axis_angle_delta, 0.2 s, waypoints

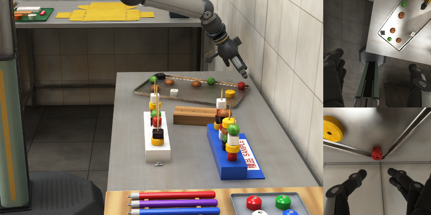R 798 -282 77, 55 -3 -84, 4 100 0, 42, tips 0 -31 145, 23 106 126, 0 29 147, -23 33 146. L 483 -55 404, 0 0 -100, 0 -100 0, 126, tips 0 76 145, 23 -74 147, 0 -74 147, -23 -74 147. Base. Camera 111 -2166 717, 18 91 -37, 98 -19 0

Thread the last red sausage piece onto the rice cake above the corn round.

right position: 0.0 0.0 0.0; gripper: 4.3; thumb: 0.0 0.0 0.0; index: 0.0 0.0 0.0; middle: 0.0 0.0 0.0; ring: 0.0 0.1 0.1
left position: 0.0 0.0 0.0
base: 0.0 0.0 0.0
